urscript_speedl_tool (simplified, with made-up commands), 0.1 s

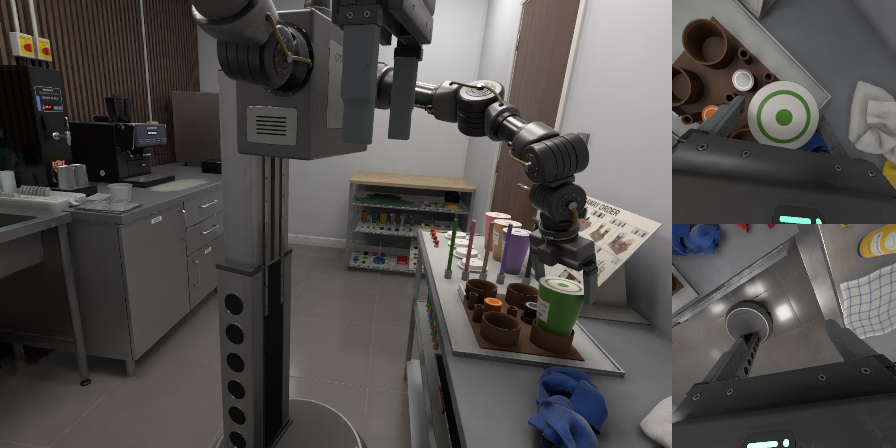R 39 3 320, 0 100 0, -40 0 -92, 110. L 498 312 714, 35 93 14, 37 0 -93, 104. Base. Camera 463, 1 27 96, 100 -5 0

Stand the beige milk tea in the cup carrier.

right: speedl(in_tool([0.000, 0.000, 0.000, 0.00, 0.00, 0.00]), a=5)
right: rq_move(0)
left: speedl(in_tool([0.125, -0.104, -0.122, 0.00, 0.00, 0.00]), a=5)
left: rq_move(24)
set_base([0.000, 0.000, 0.00])
